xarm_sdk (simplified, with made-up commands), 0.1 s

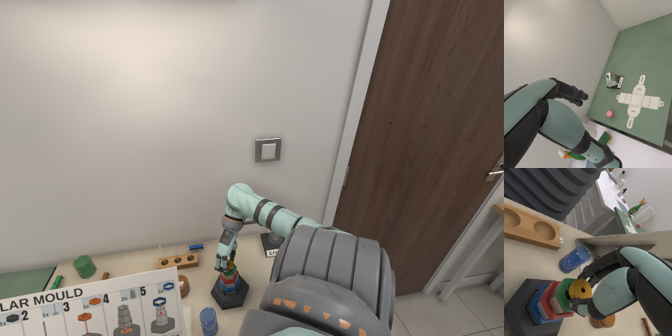R 264 -471 146, 0 0 -100, 10 99 0, 22, tips 13 21 104, 20 56 105, 5 56 105. L 307 469 597, 0 0 -100, -100 0 0, 81, tips 13 10 103, 18 -89 104, 3 -90 105. Base. Head -67 33. Camera 26 -81 788, 32 -77 -55, -92 -39 0
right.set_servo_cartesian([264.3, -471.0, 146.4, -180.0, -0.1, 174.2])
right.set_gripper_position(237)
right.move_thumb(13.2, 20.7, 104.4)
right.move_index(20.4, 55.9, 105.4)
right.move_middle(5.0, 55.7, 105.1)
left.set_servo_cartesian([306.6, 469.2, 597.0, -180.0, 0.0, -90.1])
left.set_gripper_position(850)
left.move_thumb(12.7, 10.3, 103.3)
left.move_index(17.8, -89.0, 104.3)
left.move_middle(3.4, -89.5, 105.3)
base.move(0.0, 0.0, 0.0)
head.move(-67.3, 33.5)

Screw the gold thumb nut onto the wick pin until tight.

right.set_servo_cartesian([264.8, -470.9, 146.2, -179.9, -0.1, 151.2])
right.set_gripper_position(79)
right.move_thumb(14.6, 34.3, 101.0)
right.move_index(19.1, 47.6, 103.5)
right.move_middle(4.9, 49.6, 103.1)
left.set_servo_cartesian([307.1, 468.9, 597.0, -180.0, 0.1, -90.1])
base.move(-0.2, 0.0, 0.0)
head.move(-67.2, 33.5)
